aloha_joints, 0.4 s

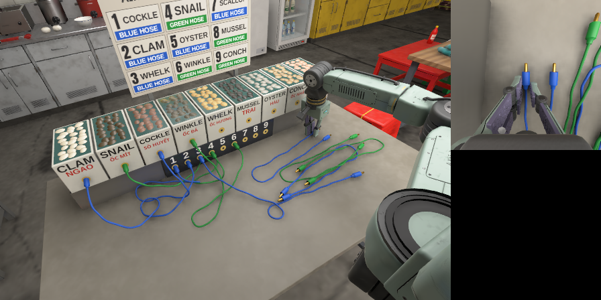R joints 74 97 -94 83 87 -86 91, 728 -353 21, 3 -17 -98, -99 -15 -1, 14. Torso joints 620. Base. Camera 213 266 608, 68 -31 -67, -47 -88 -6
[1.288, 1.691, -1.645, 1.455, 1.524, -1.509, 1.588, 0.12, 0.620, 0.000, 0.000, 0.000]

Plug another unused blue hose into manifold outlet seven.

[1.288, 1.703, -1.633, 1.452, 1.533, -1.528, 1.583, 0.00, 0.620, 0.000, 0.000, 0.000]
